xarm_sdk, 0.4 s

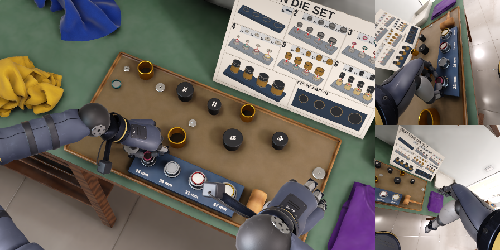R 433 5 396, 0 0 -100, 100 0 0, 96, tips 15 -12 123, 21 106 124, 4 106 125, -13 107 122, -28 104 102. L 449 357 45, 0 0 -100, -71 71 0, 8, tips 18 -30 107, 18 -61 109, 6 -45 64, -10 -42 57, -22 -42 52. Camera 147 -38 1321, 31 27 -91, 65 -76 0
right.set_servo_cartesian([433.1, 5.0, 396.3, -180.0, 0.0, 90.0])
right.set_gripper_position(850)
right.move_thumb(14.9, -12.0, 123.1)
right.move_index(21.1, 105.6, 124.2)
right.move_middle(3.9, 106.3, 125.3)
right.move_ring(-12.6, 106.7, 121.6)
right.move_little(-28.2, 104.3, 102.2)
left.set_servo_cartesian([448.9, 356.9, 45.3, 179.8, 0.1, -134.9])
left.set_gripper_position(74)
left.move_thumb(17.6, -29.7, 107.4)
left.move_index(18.2, -61.2, 108.8)
left.move_middle(6.4, -44.9, 64.3)
left.move_ring(-9.7, -42.1, 57.3)
left.move_little(-21.7, -41.7, 52.0)

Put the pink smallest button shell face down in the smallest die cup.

right.set_servo_cartesian([433.0, 4.9, 396.3, -180.0, 0.0, 90.0])
left.set_servo_cartesian([449.6, 355.6, 41.7, 179.7, 0.0, -134.9])
left.set_gripper_position(0)
left.move_thumb(18.0, -32.2, 105.5)
left.move_index(19.2, -56.2, 106.7)
left.move_middle(6.5, -45.0, 64.2)
left.move_ring(-9.8, -42.2, 57.1)
left.move_little(-21.4, -41.8, 51.9)
